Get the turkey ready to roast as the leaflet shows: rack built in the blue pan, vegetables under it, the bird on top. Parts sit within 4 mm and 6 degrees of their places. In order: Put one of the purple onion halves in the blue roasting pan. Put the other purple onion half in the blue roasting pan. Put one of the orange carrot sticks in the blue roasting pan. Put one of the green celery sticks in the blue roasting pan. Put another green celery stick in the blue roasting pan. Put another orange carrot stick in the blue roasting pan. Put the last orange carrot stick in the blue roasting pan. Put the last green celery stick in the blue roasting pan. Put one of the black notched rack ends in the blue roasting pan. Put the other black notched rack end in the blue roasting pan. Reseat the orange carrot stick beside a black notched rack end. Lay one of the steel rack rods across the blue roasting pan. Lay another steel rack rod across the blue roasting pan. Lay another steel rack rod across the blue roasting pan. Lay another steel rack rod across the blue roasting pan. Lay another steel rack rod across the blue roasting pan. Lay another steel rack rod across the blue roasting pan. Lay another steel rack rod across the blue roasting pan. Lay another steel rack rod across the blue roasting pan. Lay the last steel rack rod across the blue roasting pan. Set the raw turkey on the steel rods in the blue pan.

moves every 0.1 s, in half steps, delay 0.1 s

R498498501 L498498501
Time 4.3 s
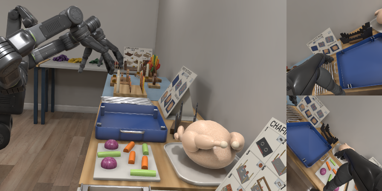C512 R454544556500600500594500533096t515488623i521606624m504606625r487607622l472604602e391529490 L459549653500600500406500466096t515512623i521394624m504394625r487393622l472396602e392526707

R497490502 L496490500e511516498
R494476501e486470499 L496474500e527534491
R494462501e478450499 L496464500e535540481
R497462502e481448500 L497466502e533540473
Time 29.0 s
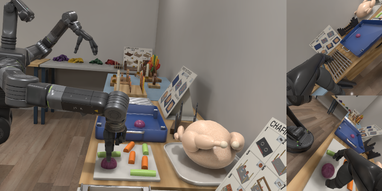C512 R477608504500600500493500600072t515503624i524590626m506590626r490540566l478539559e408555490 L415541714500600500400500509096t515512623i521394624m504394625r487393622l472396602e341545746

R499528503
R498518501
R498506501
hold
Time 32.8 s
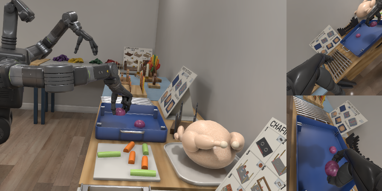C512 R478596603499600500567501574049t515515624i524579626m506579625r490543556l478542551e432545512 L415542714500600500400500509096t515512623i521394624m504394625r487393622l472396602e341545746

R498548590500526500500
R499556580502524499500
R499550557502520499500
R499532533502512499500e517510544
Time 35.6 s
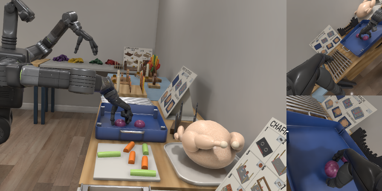C512 R478617627500600500583500556064t515507624i524586626m506587626r490541561l478540555e445552536 L415542715500600500400500509096t515512623i521394624m504394625r487393622l472396602e341545746

R499480498l500500502
R499462498499502498500r500500502
R500444496499506498500t500503500i500498500m500497500r500500501l501499502e497468499
R501430486500512500500t500508500i500493500m500492500e493460488
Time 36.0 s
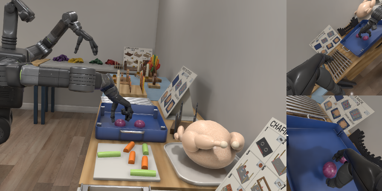C512 R478612627501600500583500556064t515507624i524586626m506587626r490540565l478540558e445551536 L415542715500600500400500509096t515512623i521394624m504394625r487393622l472396602e341545746

R505424469500518500500t500512500i500489500m500488500e489458481
R510434443500524500500t500501500i500500499m500499500
R514446419500528500500t500505499i500498499m500497499r500500499
R516468399500530500500t500501500i500497500m500497500r499500500
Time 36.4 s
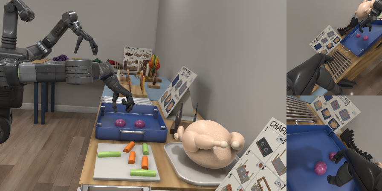C512 R480598619501600500590499543050t515515625i524580625m506579626r490540566l479539559e442543532 L415542715500600500400500509096t515512623i521394624m504394625r487393622l472396602e340545746

R516482392500530500500t500504500r500500501
R519494388500530500500t500503500i500495500r500500501e461502432
R520498390500530500500t500505499i500498499m500498499r500500499
R519498388500530500500t500501500i500499500m500499500r500500499
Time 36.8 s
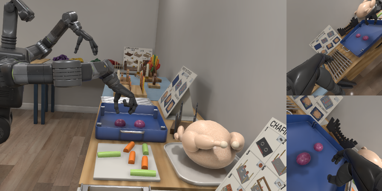C512 R484595597501600500597499523041t515518624i524575625m506575626r490540566l479539559e435543518 L415541714500600500400500509096t515512623i521394624m504394625r487393622l472396602e340545746

R519498388498530501500t500503500i500498500m500498499
R519498388498530501500t501506499i499496500m500496499r500501498l500500498
R518498391500528500500t500500501i500500501m500501500r500500501l500500501
R519500388500530500500t500498500i500501500r500500501l500500501
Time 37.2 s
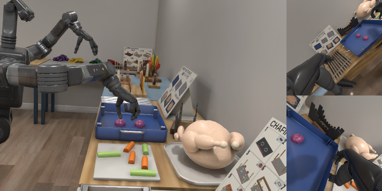C512 R488595575500600500600500502033t515523624i523572625m506572624r490540565l479539558e426546505 L415542714500600500400500509096t515512623i521394624m504394625r487393622l472396602e340545746

R519504393500530500500
R516516404498528501500t500498500i500501500m500501500
R514526415498526501500
R509528438499520498500
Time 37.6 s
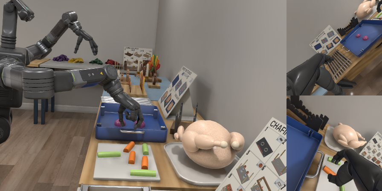C512 R492598553500600500598500482039t515520624i524574625m506575625r490540566l479539560e417549497 L415541714500600500400500509096t515512623i521394624m504394625r487393622l472396602e340545746

R506524464499512498500
R502514485
R500502496500502500500
R498498501
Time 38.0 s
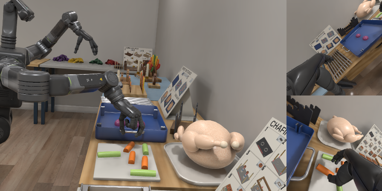C512 R493602546500600500597500474040t515519624i524574626m506574625r490540566l479539560e415551494 L415541714500600500400500509096t515512623i521394624m504394625r487393622l472396602e340545746

hold
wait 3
R498498504
R499498505
hold
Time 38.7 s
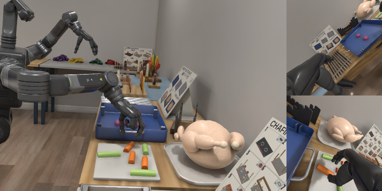C512 R493602546500600500596500474040t515519624i524574626m506574625r490540566l479539560e415551494 L415541714500600500400500509096t515512623i521394624m504394625r487393622l472396602e340545746

hold
hold
R499506498e499494498
R498518497
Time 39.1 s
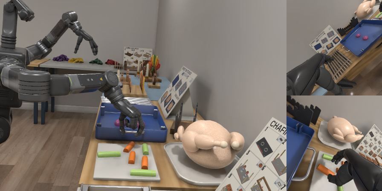C512 R493602547500600500596500474040t515519624i524574626m506574625r490540566l479539560e415551495 L415541714500600500400500509096t515512623i521394624m504394625r487393622l472396602e340545746

R499532498
R498546497
R499546498
R499540498
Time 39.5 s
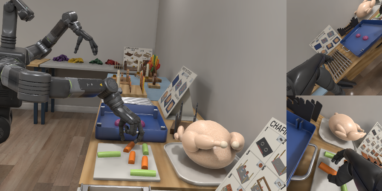C512 R493610546500600500596500474040t515519624i524574626m506574625r490540566l479539560e415552495 L415541714500600500400500509096t515512623i521394624m504394625r487393622l472396602e340544746

R500528500
R500518500
hold
hold
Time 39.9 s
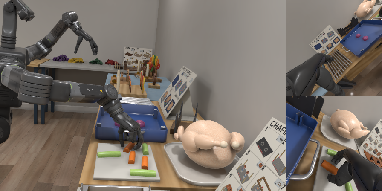C512 R493616546500600500597500474040t515519624i524574626m506574625r490540566l479539560e416553495 L415541714500600500400500509096t515512623i521394624m504394625r487393622l472396602e340544746

hold
Rt500506500i500493500m500495500
Rt500511500i500488500m500489500
Rt500512500i500487500m500489500
Rt500511500i500493499m500488500
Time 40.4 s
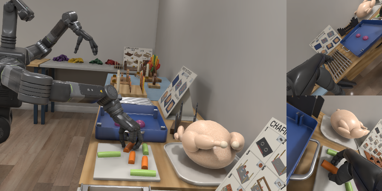C512 R493616546500600500596500474025t515526624i524566626m506568625r490540566l479539560e416553495 L415541714500600500400500509096t515512623i521394624m504394625r487393622l472396602e340544746

Rt500504500i500494499m500495500
Rt500500499i500498500m500499500
Rt501505498i499496499m500499498r500500499l500500499
Rt501512496i499494498m500496497r500500497l501500497
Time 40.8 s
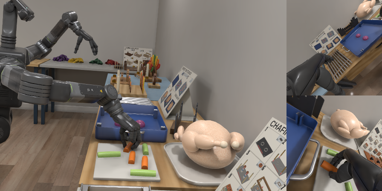C512 R493615546500600500596500474018t515529625i524561626m506562626r490540566l479539560e416553495 L415541714500600500400500509096t515512623i521394624m504394625r487393622l472396602e340544746

Rt502516495i499492497m500494497
Rr500500497
R498494501t502514496r500500497l501500497
R498486501
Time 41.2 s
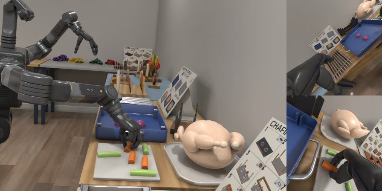C512 R493616546500600500596500474015t515531624i524561625m507562624r490540563l479539557e416553495 L415541714500600500400500509096t515512623i521394624m504394625r487393622l472396602e340544746

R498470501r500500497
R498452501r500500497l500500498
R502436511500496500500
R505428527500494500500r500501497l500500498
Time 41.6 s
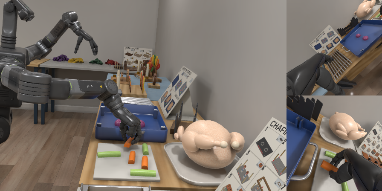C512 R493609546501600500597499474015t515531624i524561625m507562624r490540559l479539554e415552495 L415541714500600500400500509096t515512623i521394624m504394625r487393622l472396602e340544746

R509432553500492500500e532474525
R513446579500492500500e549470543
R516464600500492500500r499501499l500501499e560470557
R519482608498492501500e561476566
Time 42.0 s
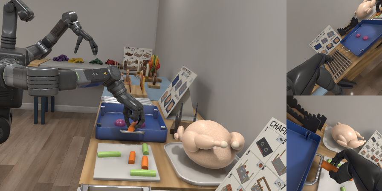C512 R495597559501600500598499479015t515531624i524561625m507562624r490541557l479539552e420548499 L415541714500600500400500509096t515512623i521394624m504394625r487393622l472396602e340545746

R518492611500490500500e561478573
R516496612500490500500r500501499l500501499
R518498611500490500500
R519498612500490500500
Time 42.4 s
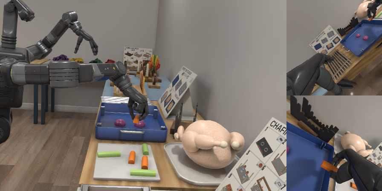C512 R499595582500600499599500486015t515531624i524561625m507562624r490542556l478541551e433543514 L415541714500600500400500509096t515512623i521394624m504394625r487393622l472396602e340545746

R519498612502492499500
R516498612502492499500e539490596
R517496609502490499500
R517496609502490499500
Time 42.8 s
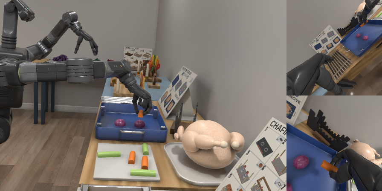C512 R503595605499600500600501492015t515531624i524561625m507562624r490542556l478541551e443542533 L415542715500600500400500509096t515512623i521394624m504394625r487393622l472396602e340545746

R518498611502490499500
R518498611499492498500
R518506606499490498500e509506607
R517520602502490499500e503516601
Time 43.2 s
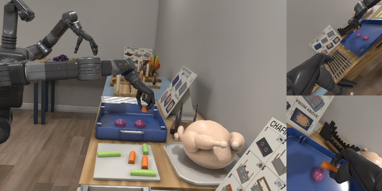C512 R507595629499600499600501499015t515531624i524561625m507562624r490542556l478541551e447543554 L415542715500600500400500509096t515512623i521394624m504394625r487393622l472396602e340545746

R516536588502492499500e498526593
R513552579501492497500
R510554559501492497500
R507542538
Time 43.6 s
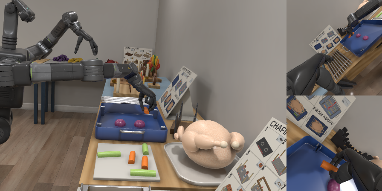C512 R510604647499600499600501505015t515531624i524561625m507562624r490542556l478541551e447547575 L415542715500600500400500509096t515512623i521394624m504394625r487393622l472396602e341545746

R504522519502498499500
R500508507
Rt503513496r500501500l500501500
hold
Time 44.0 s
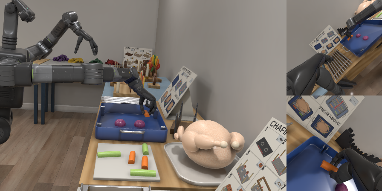C512 R511609652500600500600500507015t515531624i524561625m507562624r490542556l478541551e446552581 L415542715500600500400500509096t515512623i521394624m504394625r487393622l472396602e341545746

hold
hold
hold
R500498496
R499498494
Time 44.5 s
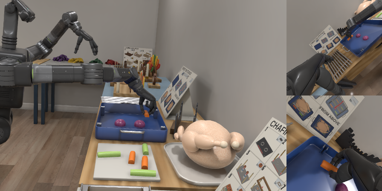C512 R511609652500600500600500507015t516531624i524561625m507561624r490543556l478542551e446552581 L415542715500600500400500509096t515512623i521394624m504394625r487393622l472396602e341545746

hold
hold
hold
R500506496
R500518496
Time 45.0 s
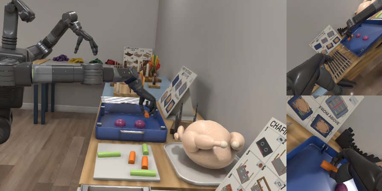C512 R511609651500600500600500507015t516531624i524561625m507561624r490543556l478542551e446552581 L415542715500600500400500509096t515512623i521394624m504394625r487393622l472396602e341545746

R501530495
R500534496499502498500
R498526497
R499516498t501510497i499494498m499496499
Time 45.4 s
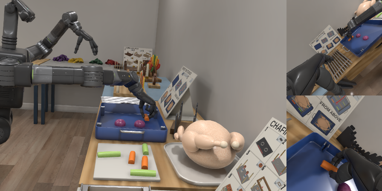C512 R512615651500600500600500506015t516531624i524561625m507561624r490543556l478542551e446555581 L415542715500600500400500509096t515512623i521394624m504394625r487393622l472396602e341545746

R499504498t500503499i499498499m500499499
Rt500499500i500501500m500501500
Rt500499500i500501500
Rt500499500i500502500m500502500
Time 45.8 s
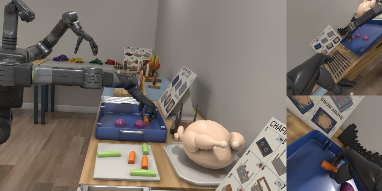C512 R511617651500600499600500506017t515530624i524562625m507562624r490543556l478542551e446556581 L415542715500600500400500509096t515512623i521394624m504394625r487393622l472396602e341545746

Rt500498500i500502500m500503500
Rt500494500i500507500m500506500r500499501l500499501
Ri500507500m500506500r500498504l500500503
Rt500496500r500499504l500499504
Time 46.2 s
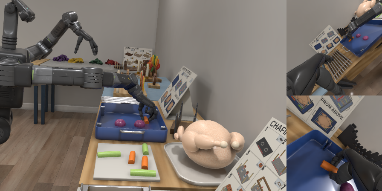C512 R511617651500600499600500506023t515527624i524565625m507566624r490543556l478542551e446556581 L415542715500600500400500509096t515512623i521394624m504394625r487393622l472396602e341545746

Rm500502501r500499507l501498506
Rt500498500i500503500m500503501l501499503
R499490498t500496500i499504500m499504500r500499505
R499478498m499504500r500500502l500500502
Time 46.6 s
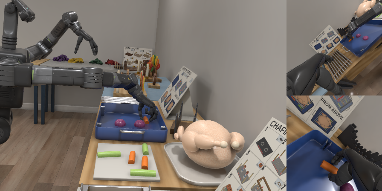C512 R511617651500600499600500506032t515523624i524570625m507570625r490541563l478540557e446556581 L415542715500600500400500509096t515512623i521394624m504394625r487393622l472396602e341545746

R498460497r500500502
R499444494i500501500e500466496
R499430482
R498422466l501499501
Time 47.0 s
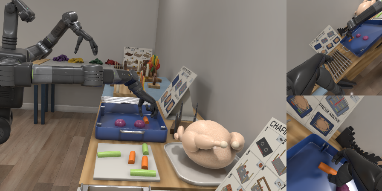C512 R512610651500600500600500506039t515520624i523574625m506574625r490540566l478540559e446553580 L415542715500600500400500509096t515512623i521394624m504394625r487393622l472396602e341545746

R498434438
R498450415
R496468397e503478397
R497482390e498482396
